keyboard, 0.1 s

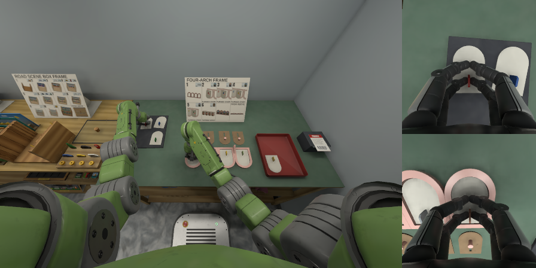R -42 726 358, 0 100 0, -100 0 0, 0, tips 18 -6 146, 18 7 146, -18 10 146, -18 -7 146. L -390 716 618, -3 90 44, 100 0 7, 0, tips 18 7 146, 18 -6 147, -18 -8 147, -18 9 147. Base. Head 0 54. Camera 753, 0 81 58, 100 0 0

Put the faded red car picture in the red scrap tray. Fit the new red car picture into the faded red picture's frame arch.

R> r13 L> d1 f1 s8 k3
